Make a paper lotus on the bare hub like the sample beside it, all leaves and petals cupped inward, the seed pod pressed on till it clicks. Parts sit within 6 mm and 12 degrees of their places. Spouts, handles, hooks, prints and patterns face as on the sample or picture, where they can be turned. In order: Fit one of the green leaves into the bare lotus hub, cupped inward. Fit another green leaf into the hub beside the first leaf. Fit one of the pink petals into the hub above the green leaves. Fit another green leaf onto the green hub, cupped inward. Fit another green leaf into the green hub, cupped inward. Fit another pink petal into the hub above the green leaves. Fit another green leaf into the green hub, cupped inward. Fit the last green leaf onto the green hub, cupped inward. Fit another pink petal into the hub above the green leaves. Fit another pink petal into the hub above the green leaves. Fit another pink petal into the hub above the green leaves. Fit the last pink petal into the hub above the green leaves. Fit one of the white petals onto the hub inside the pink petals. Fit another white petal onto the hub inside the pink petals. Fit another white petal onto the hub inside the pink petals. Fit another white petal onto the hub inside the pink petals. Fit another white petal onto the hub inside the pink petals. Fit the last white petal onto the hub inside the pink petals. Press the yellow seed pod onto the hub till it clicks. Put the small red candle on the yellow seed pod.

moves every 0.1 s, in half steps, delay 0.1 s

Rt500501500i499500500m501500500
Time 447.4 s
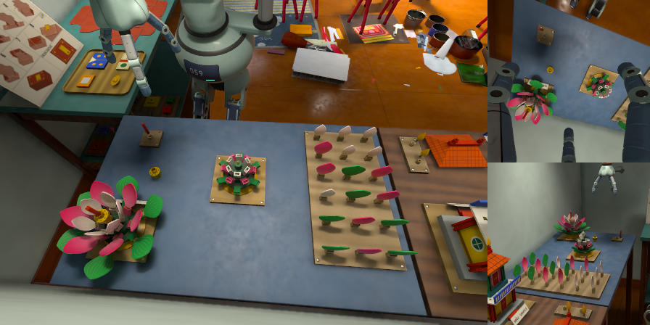C560 R445581356500600501596500472142t500418647i571541647m429541647e457486436

Rt500512500i490494500m510494500
R500498500
R500496500t500510499i491495499m509495499
Rt500507499i491495499m509495499
Rt500506500i490495500m510495500
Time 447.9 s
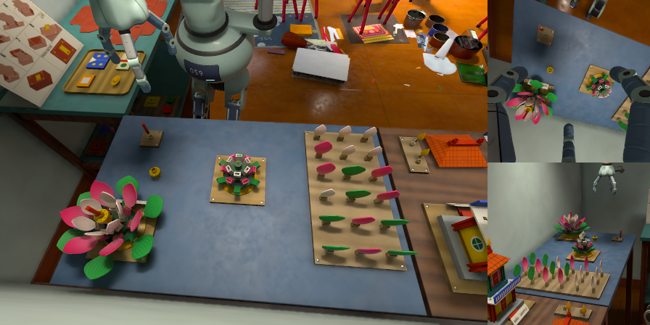C560 R445580356500600501596500472118t500432646i558533647m442533647e457486436

Rt500505500i490494500m510494500
Rt500506500i489494500m511494500
Rt500507500i490494500m510494500
Rt500508500i490494500m510494500
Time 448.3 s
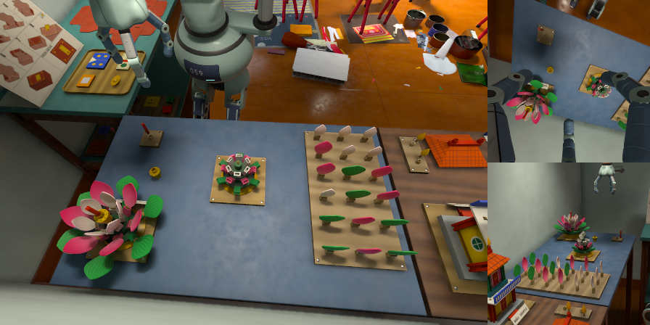C560 R445580356500600501596500472097t500439646i547527647m453527647e457486436

Rt500508500i490494500m510494500 B501503501
Rt500509500i490494500m510494500 B502507502
Rt500509500i490494500m510494500 B503511504
Rt500511500i490494500m510494500 B504514505
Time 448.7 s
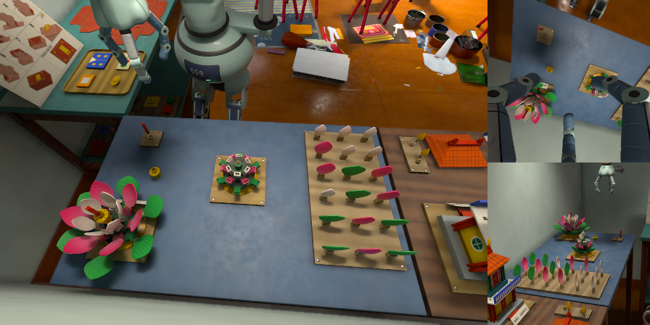C560 R447580355500600501596500472072t500449647i535520647m465520647e459486434

Rt500512500i490494500m511494500 B505518506
Rt500512500i490494500m510494500 B506522508
Rt500512500i495497500m505497500 B507525509
Rt500512500i496498500m503498500 B508527510
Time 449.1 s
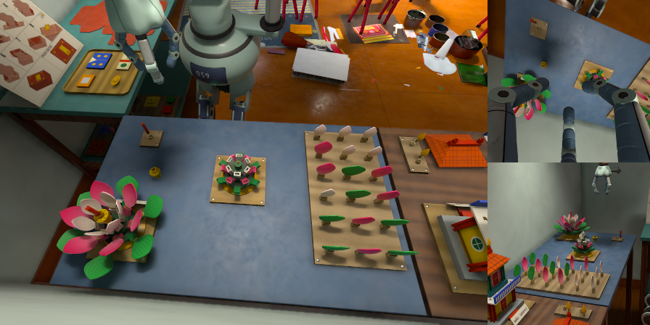C560 R456580350500600501597500474044t500464647i524514647m477513647e468486430

Rt500502500i497498499m503498499 B509530511
Rt500509496i485491493m515491493 B509532511
Rt500502499i497498499m503499499 B510535512
Rt500512497i489494495m511494495 B511537513
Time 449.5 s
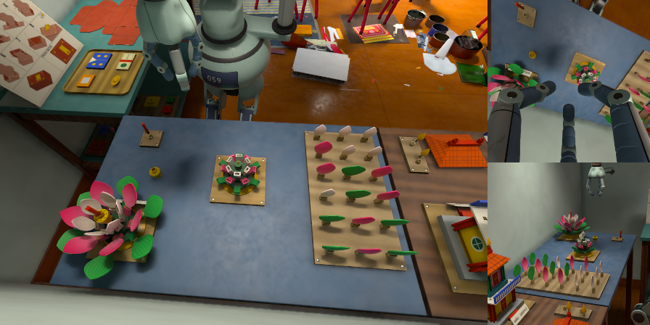C560 R472580343500600501597500478024t500474645i515508644m485508644e481486422

Rt500497502i507504503m493504503 B511538514
Rt500498501i504502502m496502502 B510538514
Rt500497502i508505503m492505503 B511539514
Ri505503502m495503502 B511539514
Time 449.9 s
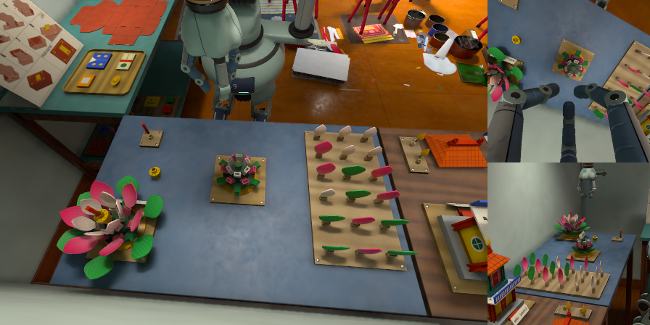C560 R491580334500600501598500482028t500475646i517510645m483510645e497486414

Ri503502501 B511538513
B511538513
B510537513
B510535513
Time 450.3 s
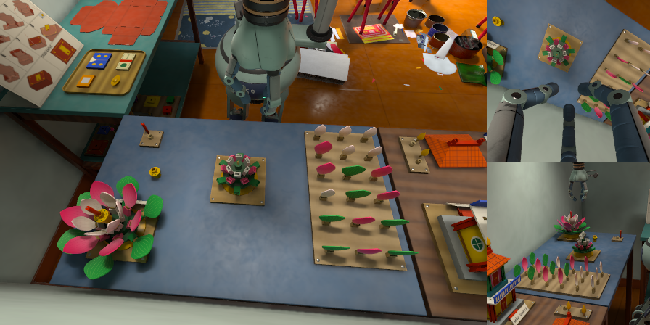C560 R511580327500600501599500486033t500475646i521512646m479512647e513486407

B509533512
B509530511
B508529510
B508526509
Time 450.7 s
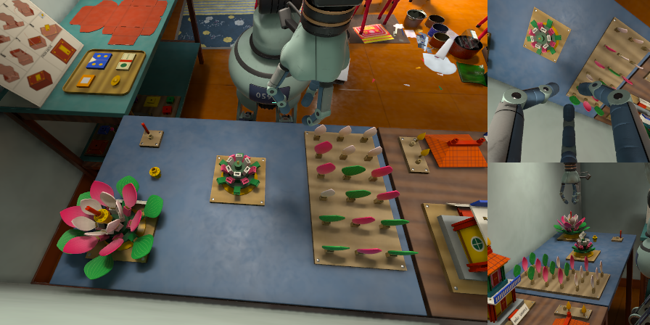C560 R528580321500600501599500489033t500475646i521512646m479512647e527486401

B507523508
B505519507
B504515506
B503512504
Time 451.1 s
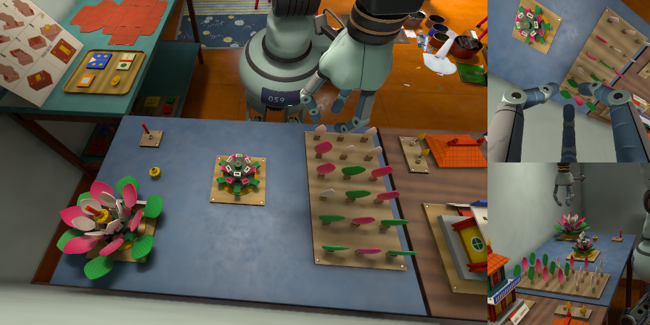C560 R540580317500600501600500492033t500475646i521512646m479512647e536486398

B503508503
B502504501
hold
hold
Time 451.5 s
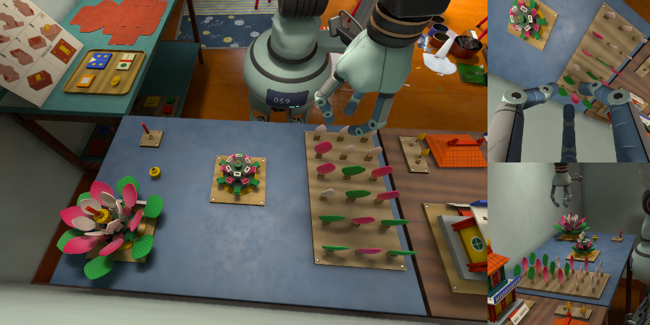C560 R543580316500600501600500492033t500475646i521512646m479512647e538486397

hold
hold
hold
R502506495
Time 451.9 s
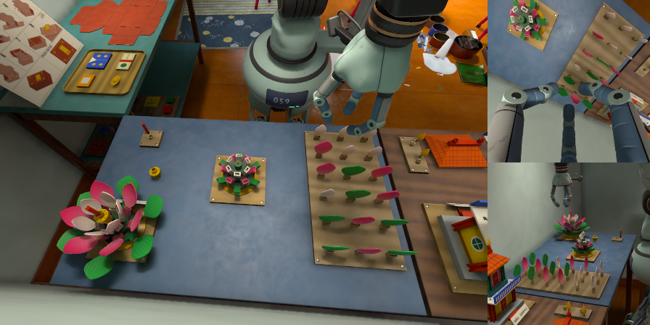C560 R543580316500600501600500492033t500475646i521512646m479512647e538486397

R504514486500496500500
R508526477504488502500
R511536470505480504500
R514542464505470504500
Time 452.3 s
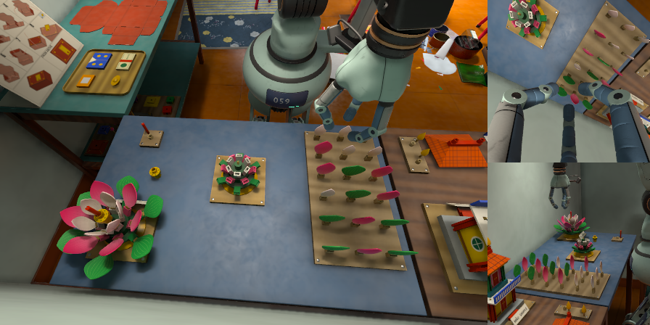C560 R544584313499600502600501498033t500475646i521512646m479512647e539488390

R515544465506464505500
R515544465506462505500
R516544463506462505500
R517542462506464505500
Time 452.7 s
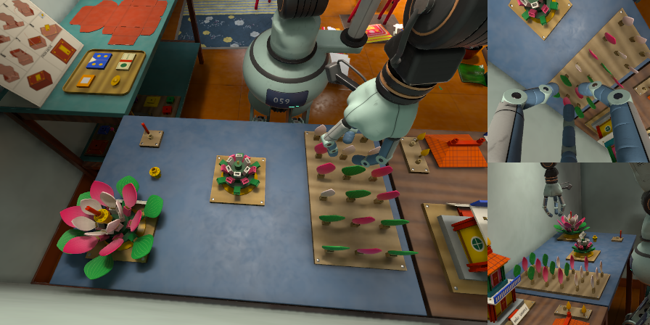C560 R547594305494600507597504525033t500475646i521512646m479512647e541494377

R517542462506464507500
R517544462506462507500
R519542462506462505500
R519542462506462505500
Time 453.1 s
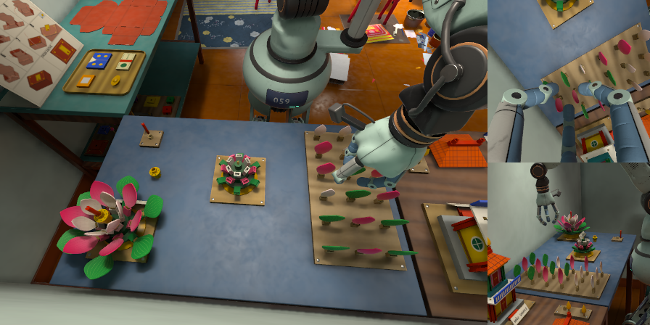C560 R550603297488599510586506551033t500475646i521512646m479512647e545502366

R519540462506462507500
R519542462506462507500
R519542462505462504500
R519542462505462504500
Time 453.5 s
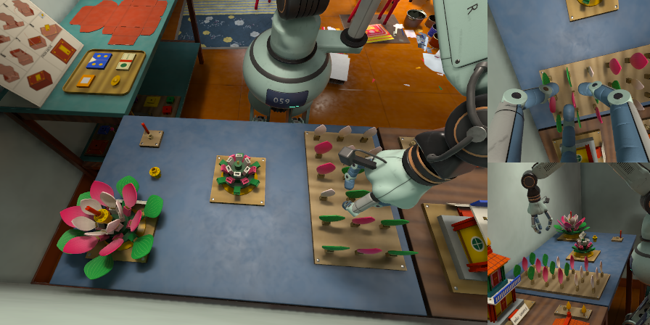C560 R554612289481598510568506573033t500475646i521512646m479512647e550511356

R518542464506462507500
R518544464506462507500
R517546466506462507500
R513548471504464506500
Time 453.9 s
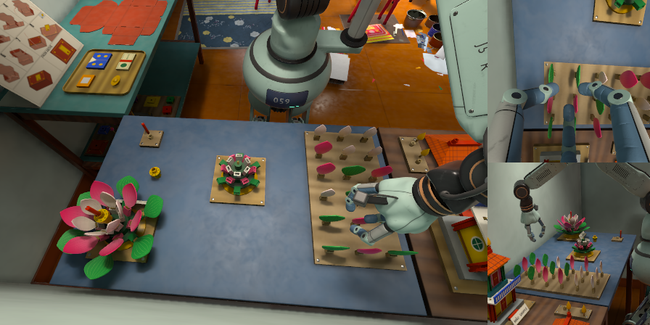C560 R558621281474596509544504590033t500475646i521512646m479512647e555521349

R511552474505464504500
R508556477506462505500
R500558480506464507500
R490566487503474503500
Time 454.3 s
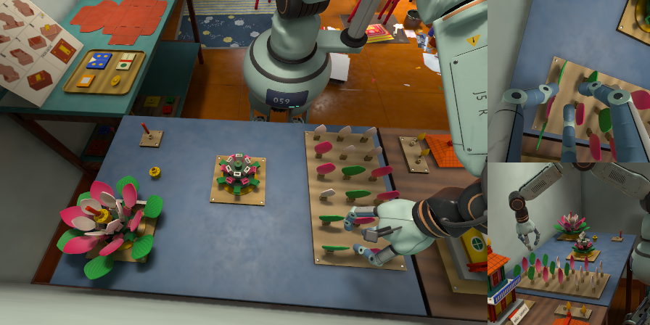C560 R560633275468595505517500598033t500475646i521512646m479512647e558531343

R483570495501486503500
R478564499
R480554500498498499500
R486542502
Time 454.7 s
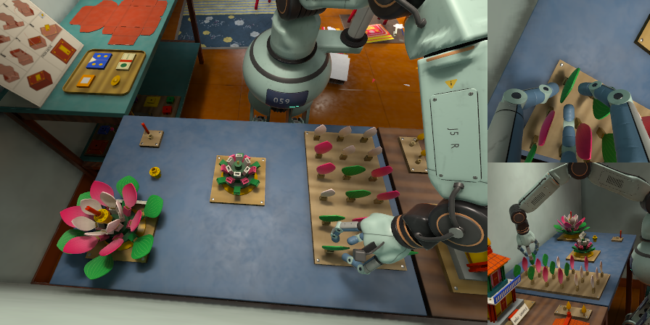C560 R556647274466594503508499600033t500475646i521512646m479512647e558538340

R490526502
R495514502
hold
hold
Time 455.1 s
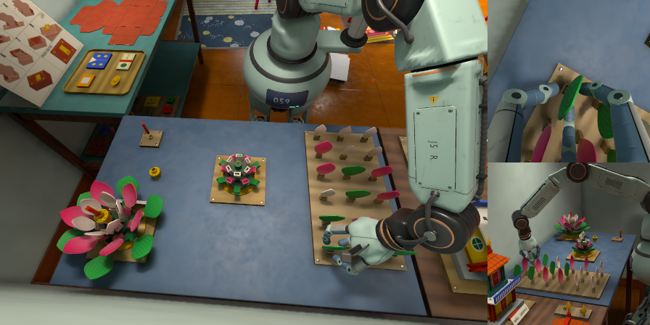C560 R554652275466594502507500600033t500475646i521512646m479512647e557539339

hold
Rt500504500i496498500m504497500
R498498499
Rt500504500i496498500m505497500
Rt500504500i496498500m505497500
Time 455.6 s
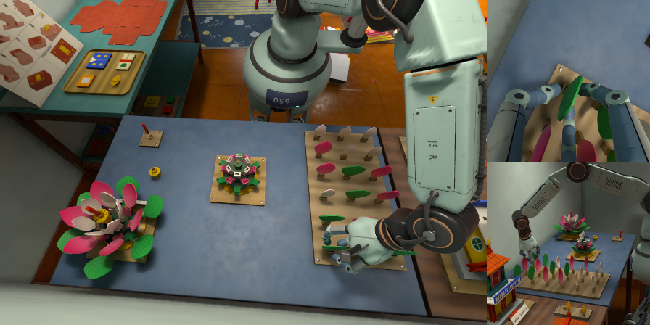C560 R554652274466594502507500600025t500479646i517510646m482510647e557539339

Rt500504500i496498500m505497500
R500498500502500501500t500504500i496497500m505497500
Rt500504500i496497500m505497500
Rt500504500i496497500m505497500
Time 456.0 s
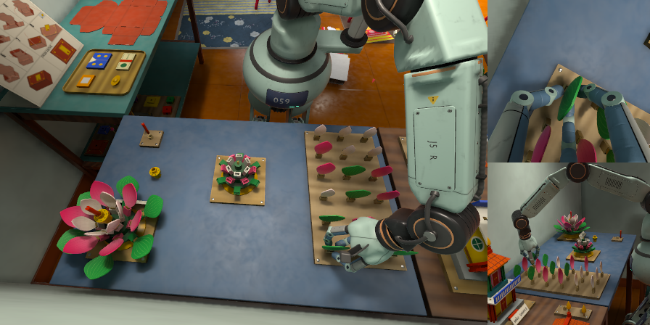C560 R554651274466594503508499600014t500484646i513507647m488507647e557539339

R497498501t500504500i496498500m505497499
R497496501t500504500i495498500m505497499
R500488500i495498500m505497500
R500478500t500499500i495497500m504497500
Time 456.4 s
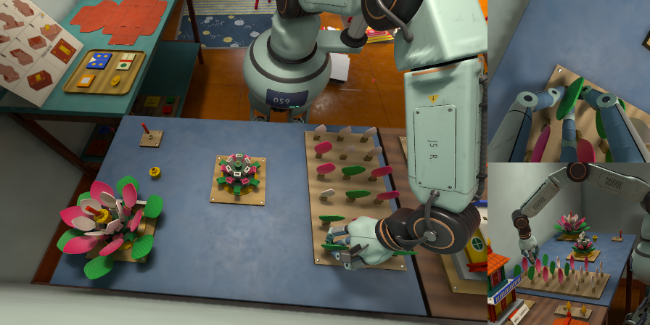C560 R554650275466594503507499600005t500488647i508506647m493505647e557538339

R497462503500502500500i495496500
R491452505501504498500t500505498i496497497m505497497
R478446514502508495500t500509496i492495494m509495494
R464444526505514489500t500512495i489494492m512494492
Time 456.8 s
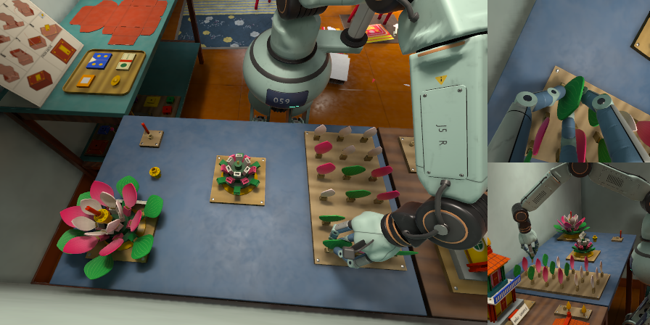C560 R551641276468594505511499599002t500488647i507504647m494503647e554531342

R454448530507522484500
R449456532511528481500
R448462534512530479500
R448466534512532479500
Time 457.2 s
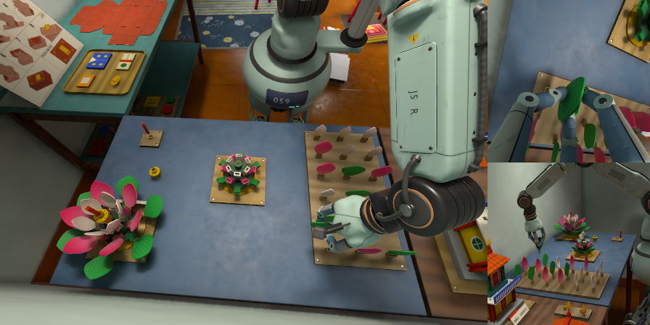C560 R542631283483597515528490595000t500489646i506504647m495503647e544522346

R444470537512532477500
R443474536511532476500
R443478536510530478500
R443480540512530479500
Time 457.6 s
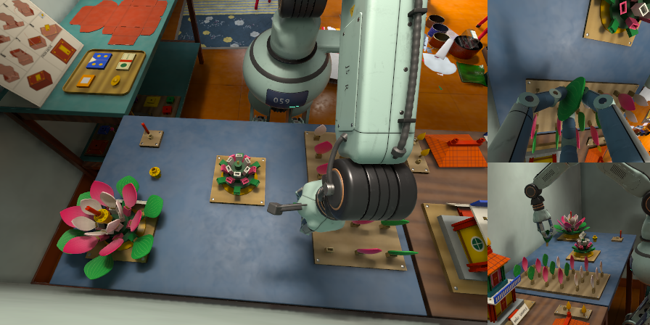C560 R530625291504597524547477585000t500489646i506504647m495503647e533518350

R443484540512530479500
R440486541512532479500
R440490541512530479500
R441492539512530479500
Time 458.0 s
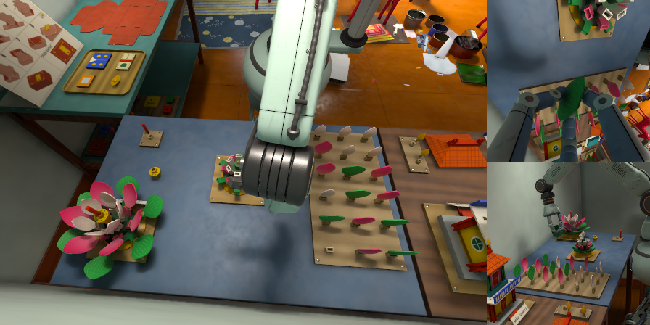C560 R517621301528592529561460568000t500489646i506504647m495503647e522516353

R440496541512530479500
R441498544511530481500
R441500544511530481500
R441500544510530478500
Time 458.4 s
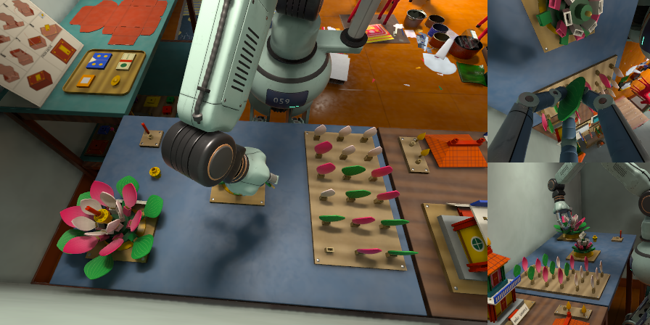C560 R506621309545585527567447552000t500489646i506504647m495503647e510517356

R441504544510530478500
R443508545512530479500
R443512545512532479500
R444512543512530479500
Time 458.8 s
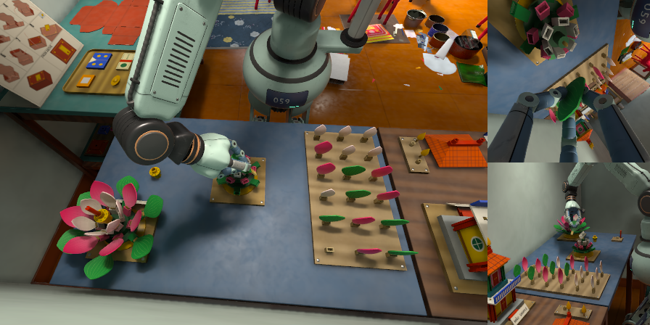C560 R493622320566573519567431529000t500489646i506504647m495503647e497521359

R442516546512530479500
R444520547512530479500
R449522545511530481500
R450524543511530481500
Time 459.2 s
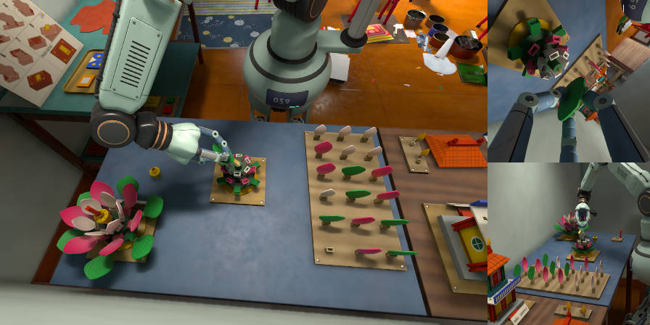C560 R483625328578562510561421511000t500489646i506504647m495503647e484528363

R451528546512530479500
R451534546510530478500
R456538544510530478500
R461542544512530479500
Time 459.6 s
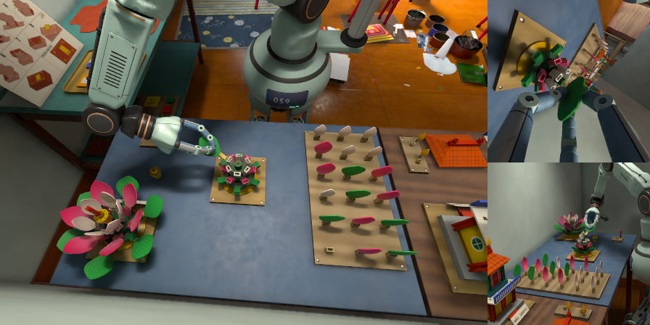C560 R473632337588548495547412491000t500489646i506504647m495503647e470539370

R464548541511528481500
R470552539509526484500
R479554532508520488500
R490548522503512493500
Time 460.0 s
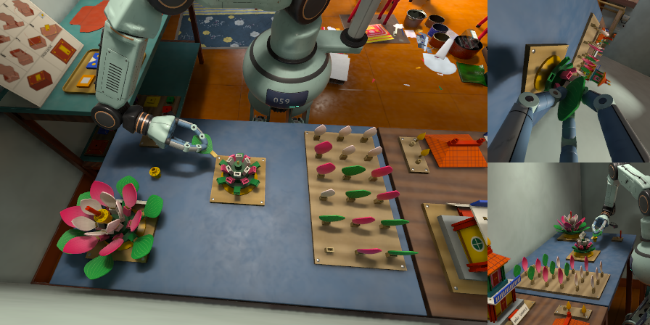C560 R467642345591537481533408478000t500489646i506504647m495503647e460551376

R502536510
R509522500
R508510497
hold
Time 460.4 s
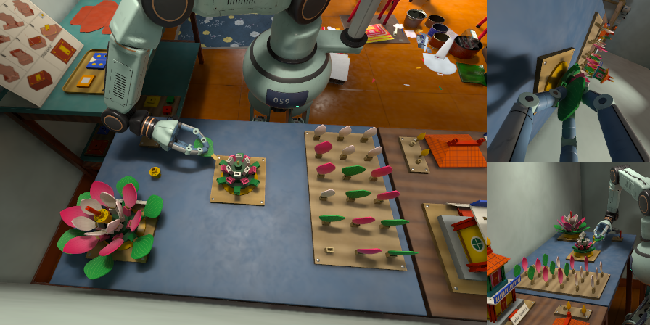C560 R468648346591536479531408477000t500489646i506504647m495503647e459555377

hold
R504500495498494499500
R506500492496490500500
R508502492496490500500
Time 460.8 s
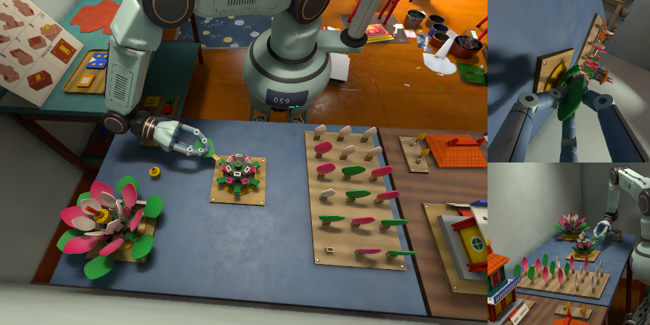C560 R468648345592536482532408479000t500489646i506504647m495503647e459556375

R507502494496494500500
R507504494
R510506493
R512506492
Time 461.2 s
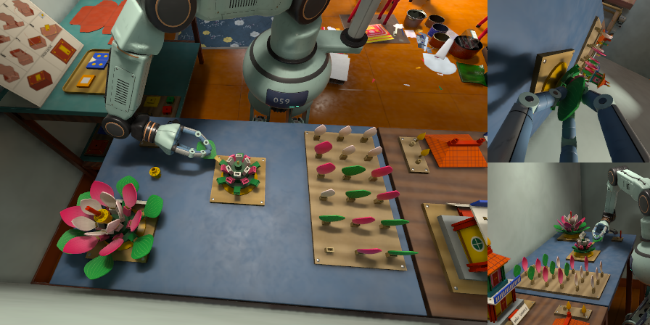C560 R470649344592535483532407482000t500489646i506504647m495503647e460556374

R512506492
R512508492
R510508491
R507504494
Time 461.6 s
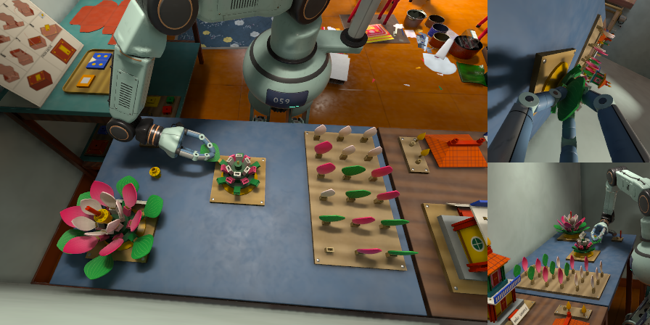C560 R473650342592535484532407482000t500489646i506504647m495503647e461557372

hold
hold
hold
Rt500507496i492495494m508495494
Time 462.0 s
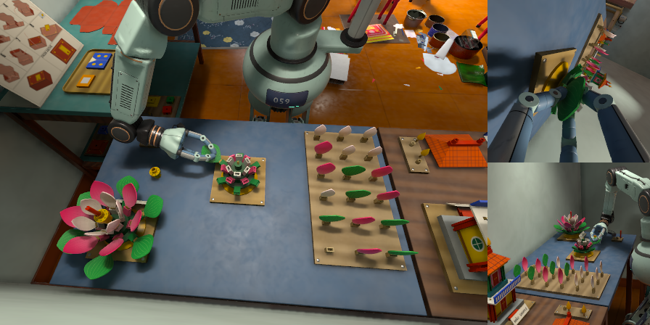C560 R473650342592535483533407482000t500489646i506504647m495503647e461557372

Rt500499498i501500497m499500497
Rt500491500i511506500m489506500
Rt500488501i514508501m485508501
Rt500489501
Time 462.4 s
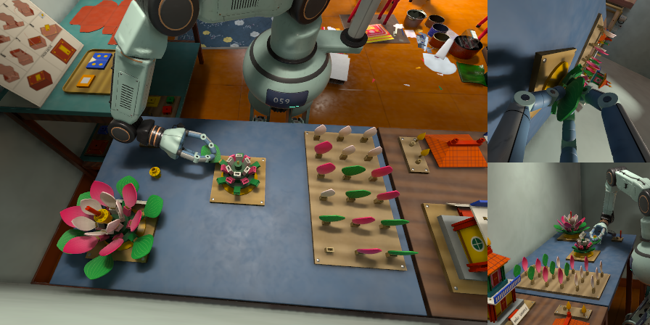C560 R473650342592535483533407482023t500479647i516510646m484509646e461557372

Rt500495501
Rt500499500
Ri501500500
hold
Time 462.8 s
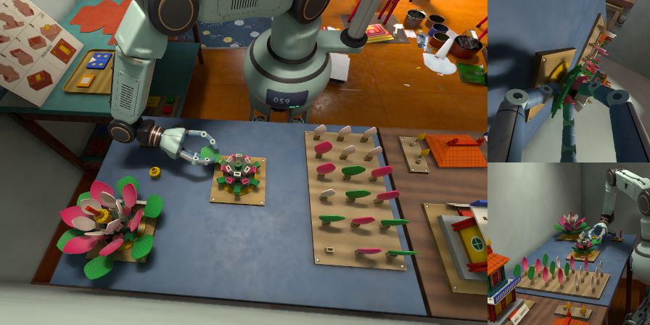C560 R473650342592535483533407482031t500476647i520512647m480512647e461557372

hold
hold
hold
hold
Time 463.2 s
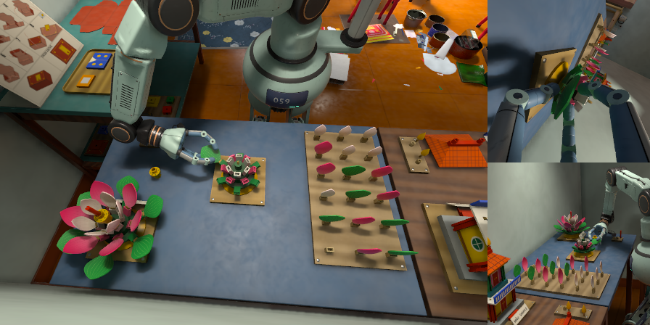C560 R473650342592535483533407482031t500476647i520512647m479512647e461557372

hold
R496498500
R486494502
R472488505
R460482506
